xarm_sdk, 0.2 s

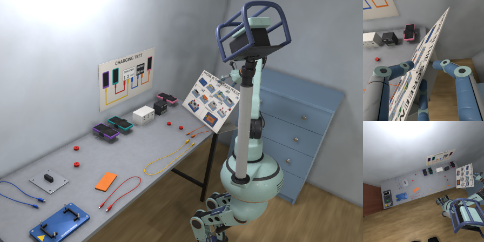R 342 -436 258, 75 3 -66, -36 -81 -46, 44, tips 0 -30 147, 26 15 146, -26 15 147. Base. Camera -405 1364 1072, 42 -75 -51, -83 -55 11
arm.set_servo_cartesian([342.3, -436.4, 258.2, -145.0, -36.8, -47.0])
arm.set_gripper_position(263)
arm.move_thumb(0.0, -30.0, 146.8)
arm.move_index(26.1, 14.6, 146.3)
arm.move_middle(-26.3, 14.6, 146.7)
base.move(0.0, 0.0, 0.0)

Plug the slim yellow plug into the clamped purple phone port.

arm.set_servo_cartesian([332.1, -448.9, 283.2, -144.8, -36.9, -47.2])
arm.move_thumb(0.0, -30.1, 146.7)
arm.move_index(26.1, 14.7, 146.2)
arm.move_middle(-26.4, 14.7, 146.7)
base.move(0.0, 0.1, 0.0)
